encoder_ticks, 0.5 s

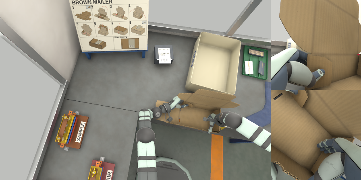R joints 109 13 59 85 68 -14 -8, 490 -91 873, -52 6 -85, 83 -20 -52, 81, tips 13 -14 101, 18 93 102, 3 95 103, -10 97 98. L joints 79 11 6 48 -74 17 -1, 601 37 857, 4 -93 -35, -89 13 -44, 0, tips 17 -37 101, 19 -53 107, 4 -46 105, -10 -40 102. Torso joints 708. Base. Camera 304 302 1827, 32 6 -94, 17 -98 0
3283,2195,2725,3013,2822,1890,1959,81,13,-14,101,18,93,102,3,95,103,-10,97,98,2941,2173,2113,2589,1202,2242,2031,0,17,-37,101,19,-53,107,4,-46,105,-10,-40,102,708,0,0,2048

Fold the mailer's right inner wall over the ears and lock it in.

3280,2201,2726,3027,2818,1897,1964,81,13,-15,101,18,93,102,3,95,103,-12,97,99,2927,2175,2114,2571,1204,2236,2034,0,7,-59,87,16,-25,93,4,-35,99,-10,-39,101,708,0,0,2048
